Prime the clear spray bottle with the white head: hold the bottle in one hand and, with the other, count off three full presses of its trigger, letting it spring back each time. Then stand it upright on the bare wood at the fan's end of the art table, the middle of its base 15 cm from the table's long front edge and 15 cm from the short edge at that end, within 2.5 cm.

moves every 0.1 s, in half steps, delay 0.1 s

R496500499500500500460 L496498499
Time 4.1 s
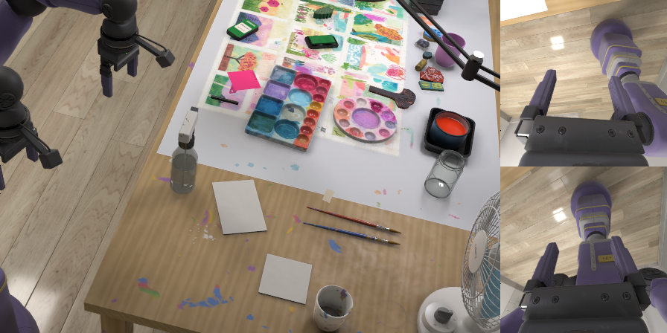C547 R429719437500600500451500413068e379688415 L463724503500600500451500413068e414693527

R502500500501498496460 L499504498500498498500
R512500503500494492460 L501510496501492496500
R529500507499490485460 L505522495500484492500
R549504512499484477460 L514536493499478485500
R561510513500478473500 L518544492500472482500
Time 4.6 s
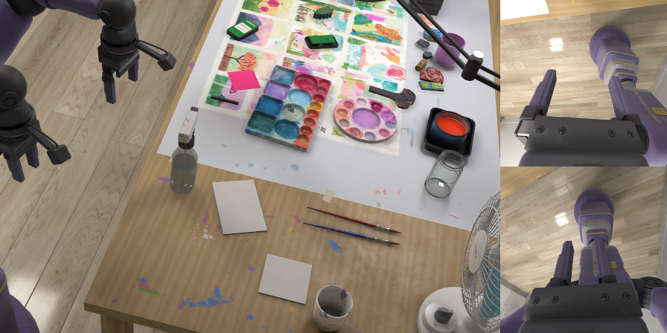C547 R434720438508600500457504410020e380688416 L464728502505600500459502409068e414694528

R565514514501476469500 L519546488501468480500
R562520515500478467500 L519546488501468480500
R560524515500478467500 L517544490500468482500e512510501
R558530514499476469500 L519544490500468482500e516512500
R556536514499476469500 L521546491501468480500
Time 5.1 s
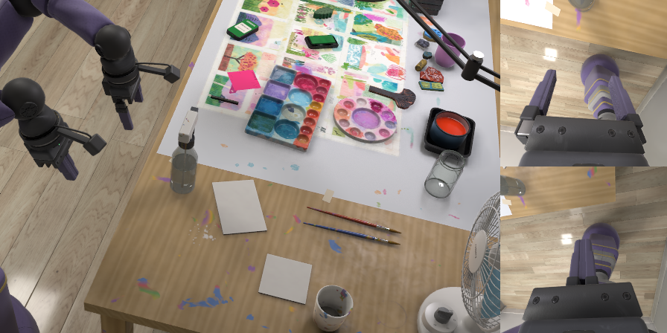C547 R454726442537593505482513402000e386693416 L471742499523597506493508401068e415696530

R552538515500476467500 L519546490501468480500
R548540514502476467500 L519544490500468482500e524506485
R545544511502476467500 L519546490500468482500e530512485
R541550510500478467500 L521546491498468481500e533516481
R536552511499478469500e516524492 L521544491499468479500e535514475
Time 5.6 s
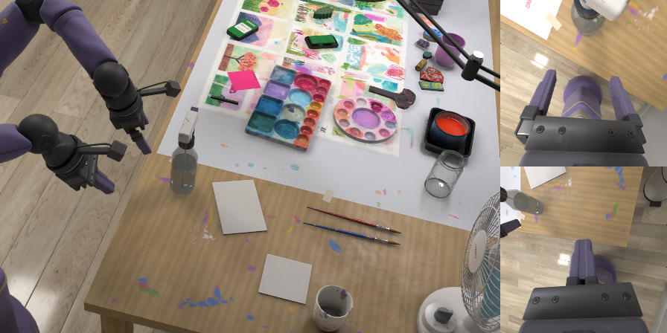C547 R467737446559579515506514401000e389697412 L477755497536592516522508403068e419697527

R534550512499476469500 L519544490501468480500e537518474
R531552509501476469500 L517542490500470482500e542524473
R525552508501478469500 L518542492500470482500e540526471
R517542508500482475500 L514534493500474484500e533524473
R509528506500488484500 L507520496500484490500e525520481
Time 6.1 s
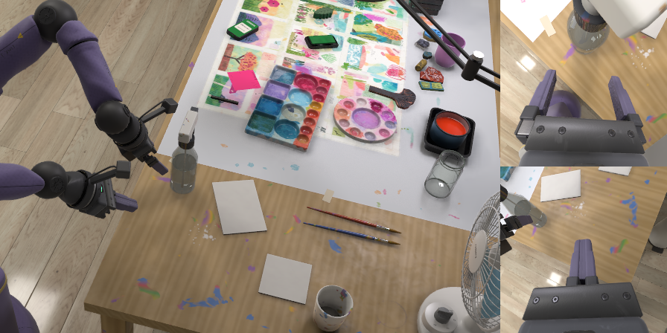C547 R478752449575559530531508405000e394704412 L484768494546584529552502414068e429703519

R501516504500494490500 L503508497499492494500e515512489
L498502500
R492502500500498500500
hold
hold
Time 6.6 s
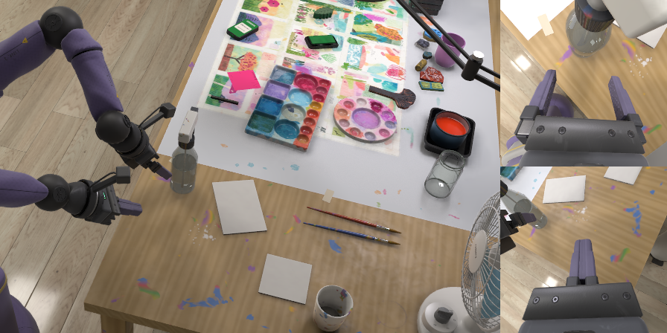C547 R479754449576556533535507407000e394704414 L485769494547583531555500416068e431704519

hold
hold
hold
L494496501
hold
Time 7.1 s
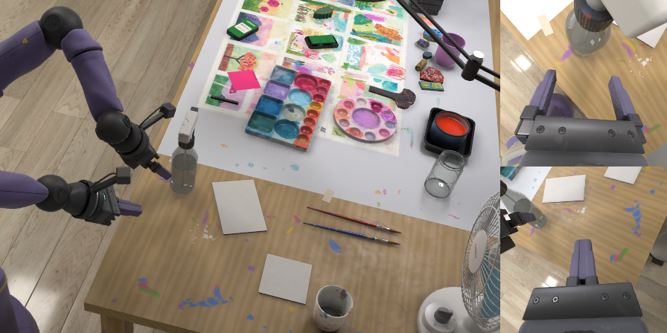C547 R479754449576556533535507407000e395704413 L485769494547583531555500416068e431704519

hold
hold
L505504505503500495500
L516510512509500488500e514516491
L526516519512498482500e521526491
L533522524516500477500e524528485
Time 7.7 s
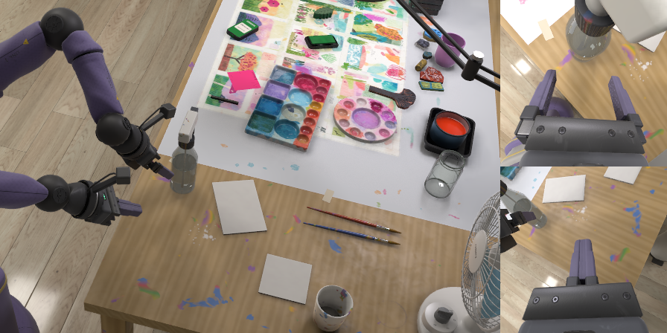C547 R479754449576556533535507407000e395704413 L487770495551580533555500416068e431706519

L537520525517500473500e524530485
L539516526517500473500e524536487
L537510525516500477500e519532488
L530504522513500479500e516522485
L519500515508500483500
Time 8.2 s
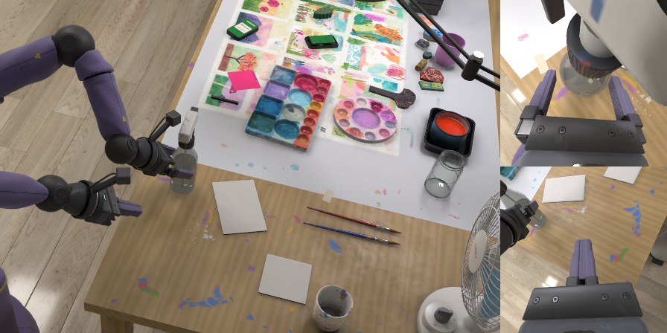C547 R479754449576556533535507407000e395704413 L498776502566561544555501417068e437713516

L510496509504500491500
L503496505503500497500
hold
hold
L496498499500500500460
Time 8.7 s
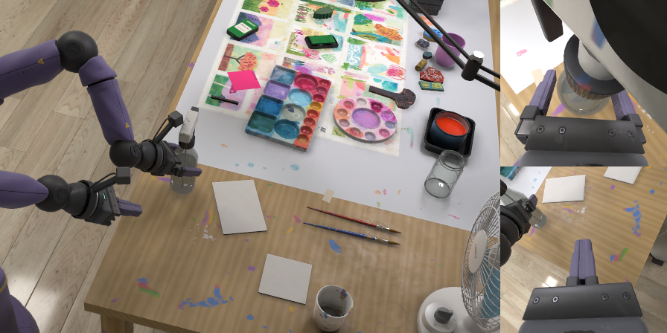C547 R479754449576556533535507407000e395704413 L501776505570553547555500417068e438715515

L496498499500500500460
L498498501500500500460
L498498501500500500490
L498498501500500498490
L498498501500500498490
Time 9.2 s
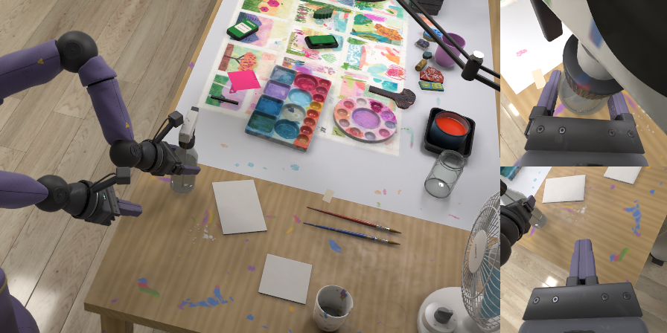C547 R479754449576556533535507407000e395704413 L501776505570553547555500417056e438715515

L498498500500500500490
hold
hold
hold
hold
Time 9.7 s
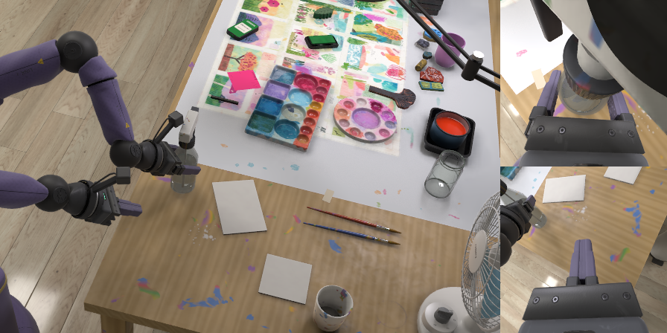C547 R479754449576556533535507407000e395704413 L501776505570553547555500417056e438715515

L498490501
L496480501
L496468499
L496460499
L494464499
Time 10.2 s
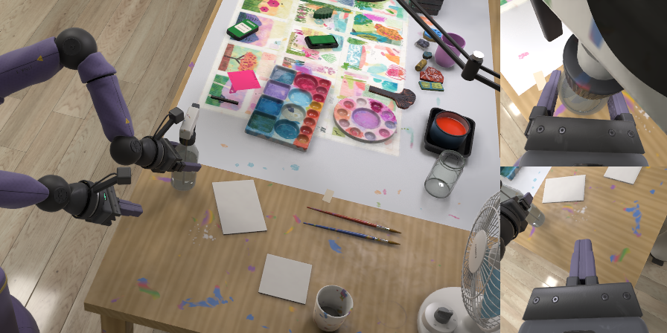C547 R479754449576556533535507407000e395704413 L502772505570553547555500417056e436712517

L496474499
L498486500
hold
hold
L494496501
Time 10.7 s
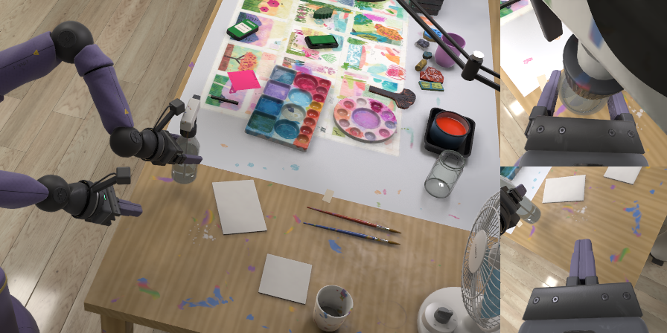C547 R479754449576556533535507407000e395704413 L502768505570553547555500417056e435711517

hold
hold
L497496497500506500500
R493500502 L496496493500512500500
R495500505500500498500 L493498488500520500500
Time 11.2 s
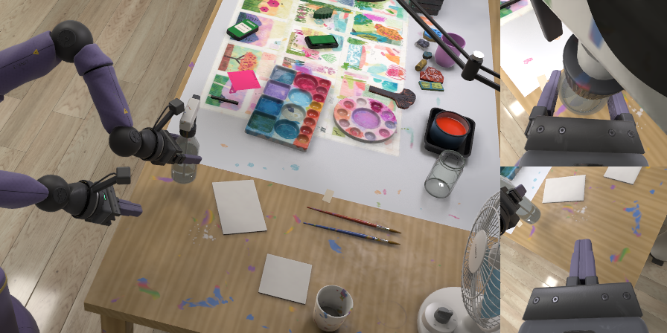C547 R479754449576556533535507407000e395704414 L501767504572553544553500415056e435711519

R497502505501498496500 L490498483500530498500
R497502505 L488496481500536498500
R495502505499498498500 L488496481500536500500
R495500503 L489496479500536500500
R497500503501500496500 L489496479500536500500e486506525
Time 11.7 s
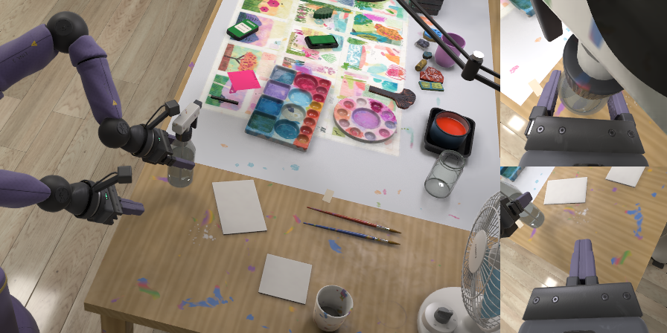C547 R480754450576555534536506407000e395704415 L500767500581553524528500404056e431712526

R497500503501498496500 L489498479500536500500e484504523
R497500505 L488496481500538500500
R495502503501498496500 L487496478500538500500
R495502505 L486496480500536500500
R496500507499498498500 L486498482500536500500
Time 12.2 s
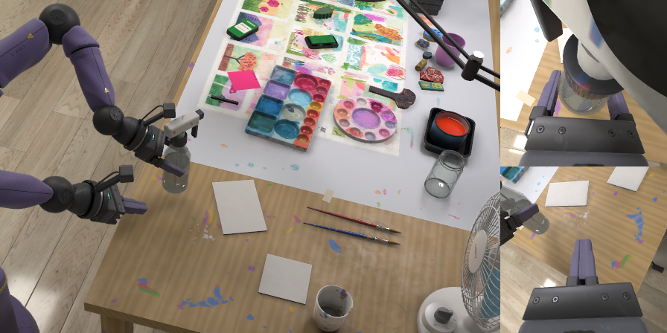C547 R481754451577553535538506408000e396705416 L497767494584553494493500400056e425714535

R497502503499498498500 L484496480500536498500
R496502501501498496500 L484496480500536498500
R495502505 L484496480500536500500
R497500505501500496500 L484496482500536500500
R497500503499498496500 L484496482500536500500
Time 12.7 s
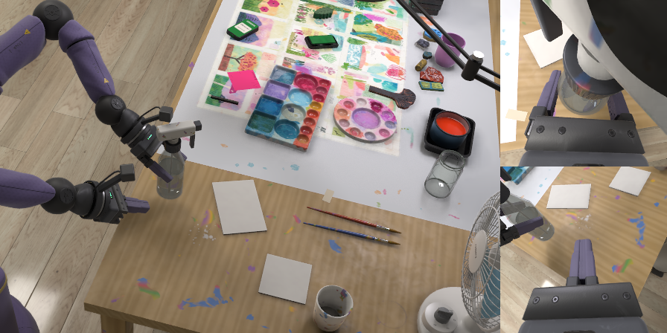C547 R482754452578551536540505408000e396706418 L494768488577553465459500409056e421716539

R495500505 L482496481500536500500
R495502503500498498500 L482496481500536500500
R495502503501498496500 L482496481500536500500
R495502503e506512499 L482498481500538500500
R497500505e508516492 L481498483500538500500
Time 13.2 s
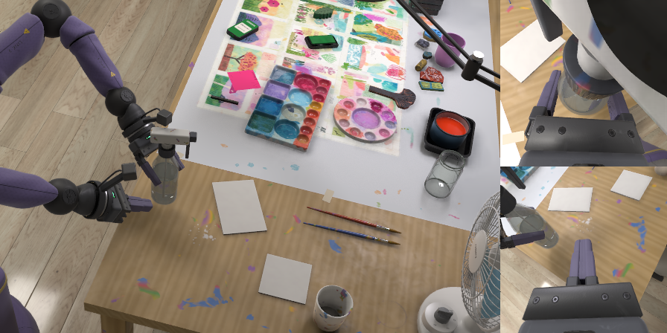C547 R484755453579549538541503409000e397707420 L490767482558553438427500432056e422714538

R497500503501498496500e508516492 L479496483500536498500
R495500503 L479496483500536498500
R495500505499498498500 L479496483500536500500
R497498505499498496500 L479496483500536500500
R497500503 L481496483500536500500
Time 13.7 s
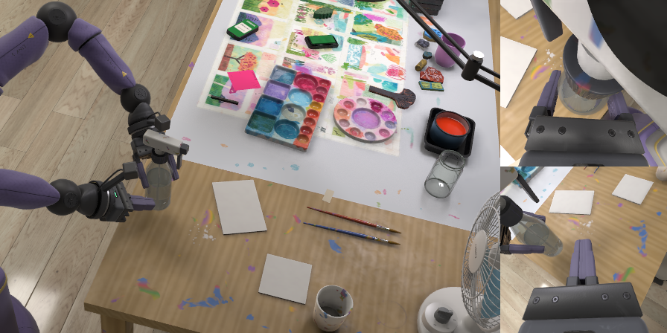C547 R485754454579547539543502410000e398708419 L487768478535553423409500458056e425715536

R497500503500498498500 L479496485500536500500
R497500503500498498500 L479496485498536500500
R495500503501498496500 L479496485498538500500
R495500505 L479496487500536500500
R495500503499498496500 L479496487500536500500
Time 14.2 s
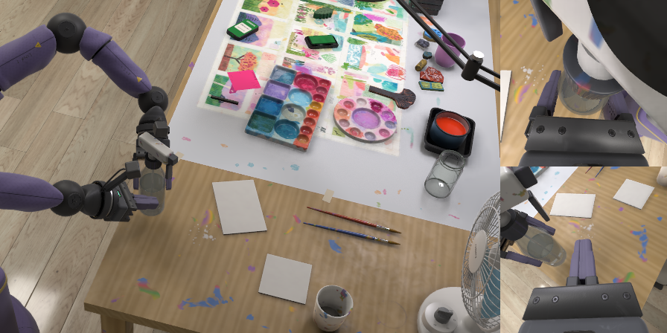C547 R486755455580545540545501411000e399710419 L482768473503553415400500496056e432717529

R495500503 L479496485500536498500
R495500505500498498500 L481498485500536498500
R495500503500498498500 L480498487500532500500
R494500501 L484496490500524500500
R491500502500500498500 L489496495500516500500
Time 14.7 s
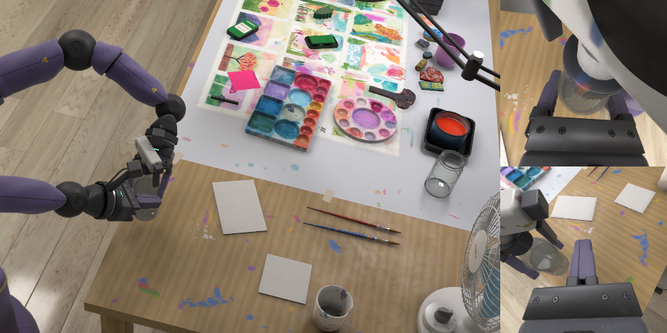C547 R488754456580543542546500411000e400713417 L478768469476553419404500528056e438720520

hold
hold
L494496499
hold
hold
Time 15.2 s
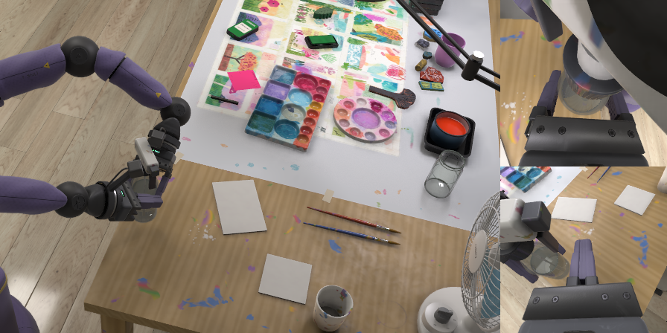C547 R488754456580543542546500411000e400712418 L477768469472553420406500533056e439721518

hold
hold
hold
L492496500
hold
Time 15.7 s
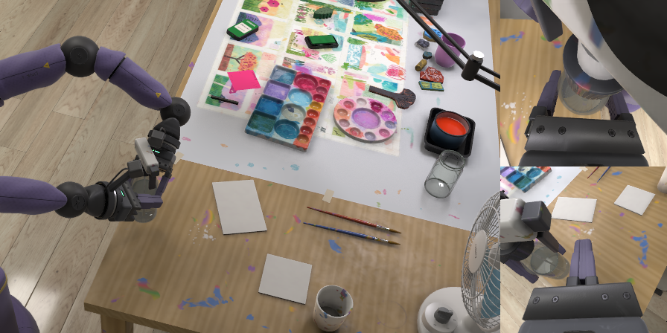C547 R488754456580543542546500411000e400712418 L477768469472553420406500533056e439721518

hold
hold
hold
hold
R489500502
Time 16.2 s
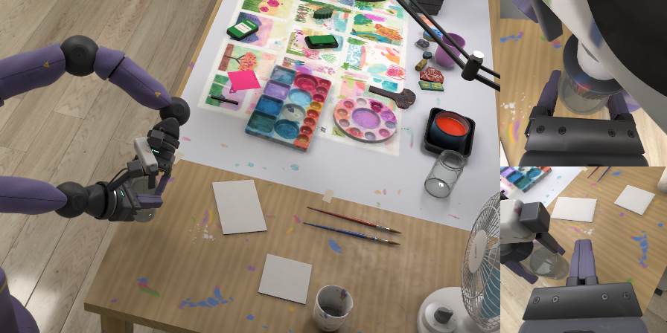C547 R488754456580543542546500411000e400712418 L477767469472553420406500533056e438720519

Re507514489
R489500503
R483502512e503502505
R478500523500498500500e500494518
R476498529e499490531
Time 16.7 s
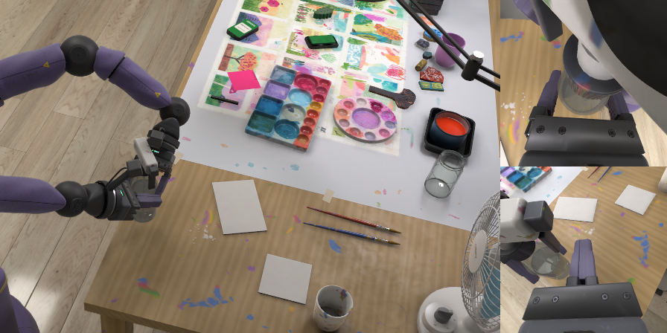C547 R487755457580543542546500411000e400712419 L477767469472553420406500533056e438720519

R478498532e498492534
R482498522e499498520
Re503506503
hold
hold
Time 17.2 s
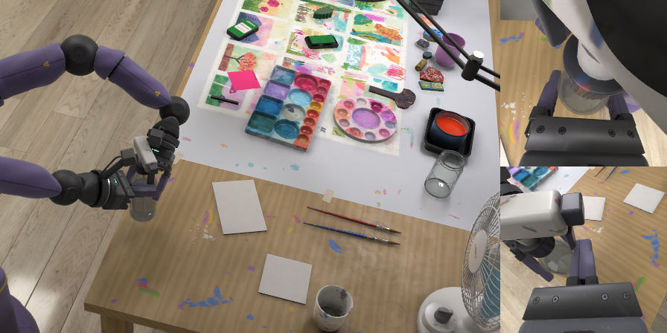C547 R484754463580543542546500411000e398708426 L477767470472552419406501533056e438720519

hold
hold
R493498494 L497498487
R496498483 L498498473
R496498472500498498500 L499498461
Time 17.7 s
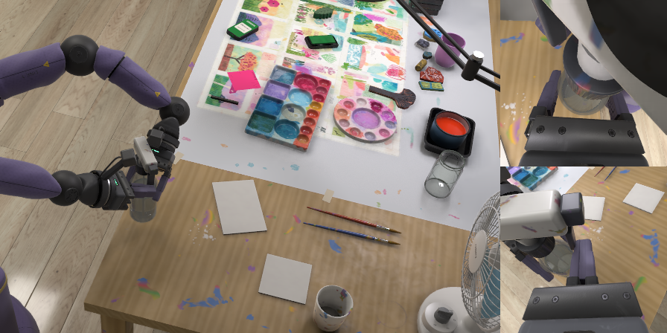C547 R484754461580543542546500411000e398708423 L477767468472552419406501533056e439720518

R495498470 L498498456502500500500
R489498485 L496498464
R485498504 L496498474
R484498517
R485498519 L496498493
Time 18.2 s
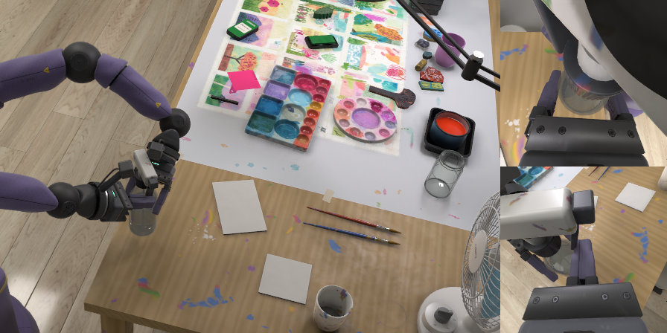C547 R484754456580543542546500411000e398708420 L478767460472552419406501533056e440720514

R488500518
R488500514500498500500
hold
hold
R497500495
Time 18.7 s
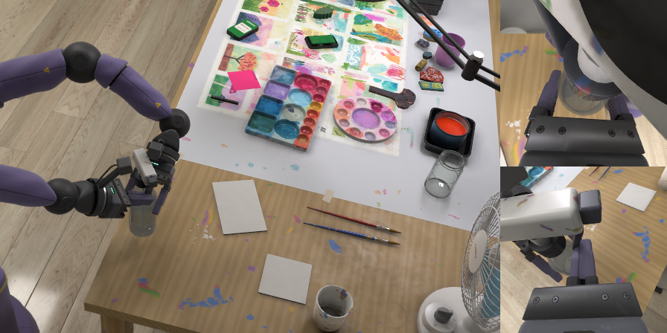C547 R483754457581543541545500411000e397706422 L478767460472551419406502534056e440721514

R506500477
R510500465
R508500469
R502500482
R494500499
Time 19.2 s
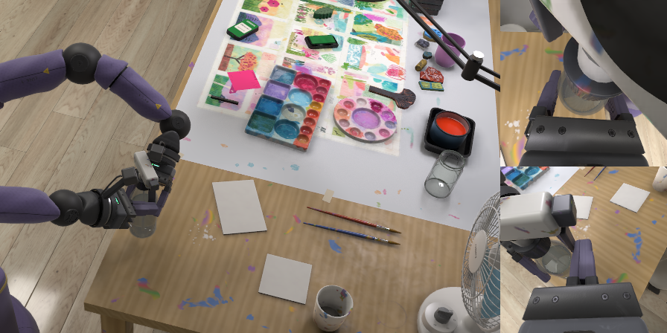C547 R486754451580543542547500412000e399713412 L478767459472552420406500533056e440720513

R482498522
R474498539
R472498540e497474557
R475498535e497484547
R482500522
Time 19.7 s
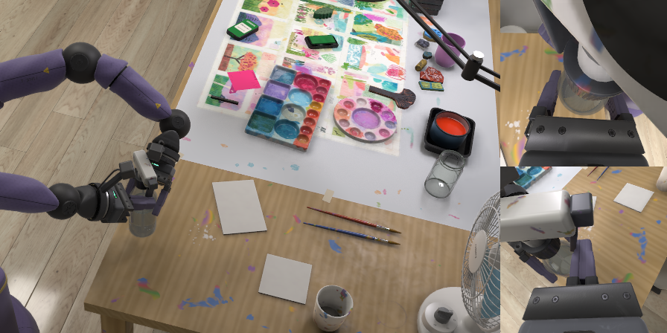C547 R484754456580543541546499411000e398707420 L478767460472552419406501534056e440720514

hold
hold
hold
R495500495
R503500478
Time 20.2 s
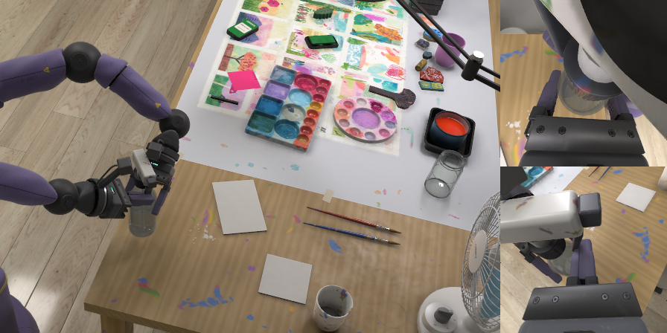C547 R484754457580543541546499411000e398707422 L477767460472551419406502534056e440720514

R508500467
R508500469
R501500480
R493500496
R479500526
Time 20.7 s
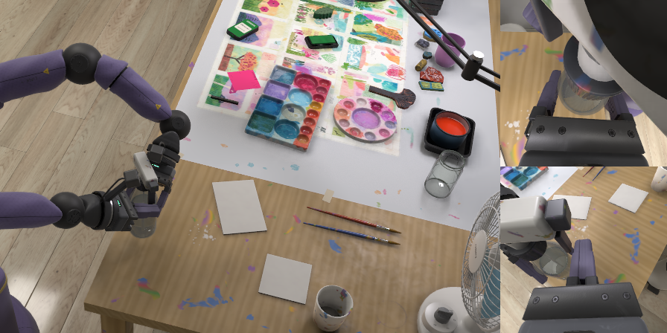C547 R487754450580543542547500412000e399715410 L478767459472553420406500533056e440720513

R472500540
R472498540
R473498535
R481500520
hold
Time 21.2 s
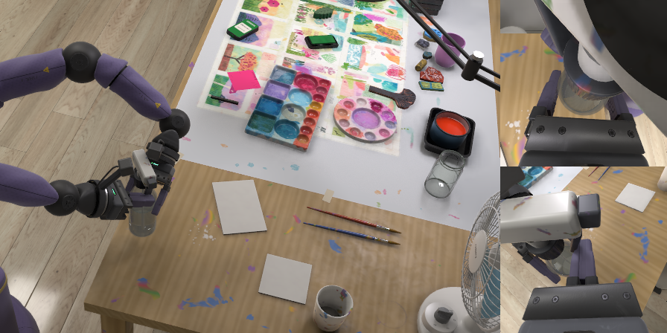C547 R484754457581543541546499411000e397706425 L477767460471551419406503535056e440721514

R487500511
hold
R487500509
R493500494
R501500478
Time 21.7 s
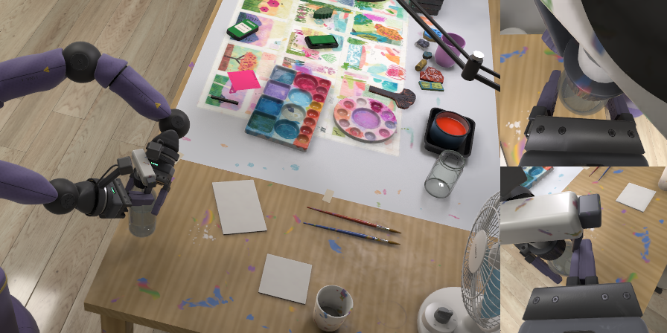C547 R484754457581543541546499411000e397706424 L477767460471551419406503535056e440721514

R508500467500496500500
R508500459
R488496456e497550419 L501498494502496500500
R462492460500502500500e481516436 L503498495500492500500
R444486478 L508494492500486500500
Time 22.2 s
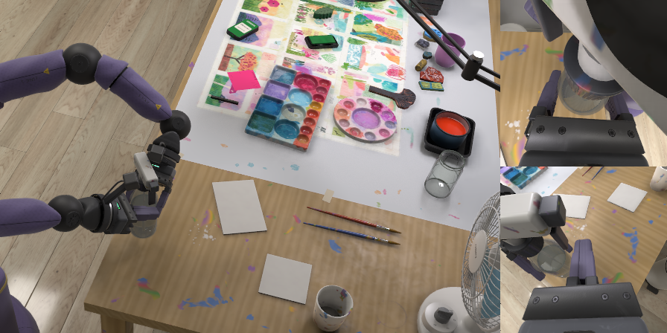C547 R486754447580543542547500412000e398716406 L478768459472553420405500532056e441720513

R433482488 L520494484500478500500
R436482493502500499540 L530496478500472500500
R453488499500500500540 L534496477500468500500
R473494502500500500540 L536496478500466498500
R487498503500500500540 L538496478500466498500
